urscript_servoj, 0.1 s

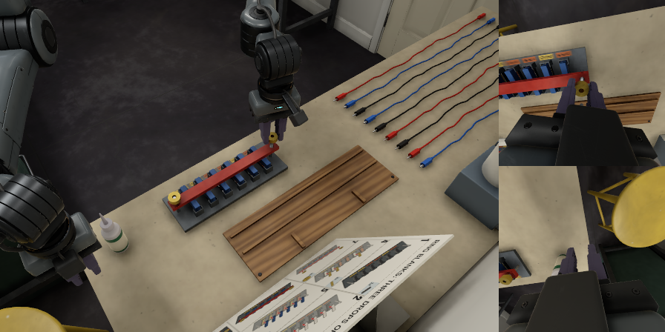R joints 2 0 21 88 -59 -90 29, 405 -312 103, 0 0 -100, 14 -99 0, 22. L joints -18 9 -30 107 26 -86 174, 280 131 90, 0 0 -100, 19 98 0, 23. Torso joints 758. Base. Camera 747 -177 710, -53 28 -80, 47 88 0
servoj([0.0320, 0.0038, 0.3688, 1.5397, -1.0236, -1.5794, 0.5110]) # right
rq_move(196) # right
servoj([-0.3144, 0.1535, -0.5203, 1.8598, 0.4610, -1.5048, 3.0300]) # left
rq_move(192) # left
set_torso([0.758])
set_base([0.000, 0.000, 0.0000])

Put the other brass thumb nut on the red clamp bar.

servoj([-0.3205, 0.1483, -0.5118, 1.8537, 0.4575, -1.4943, 3.0231]) # left
rq_move(255) # left
set_base([0.000, 0.000, -0.0003])
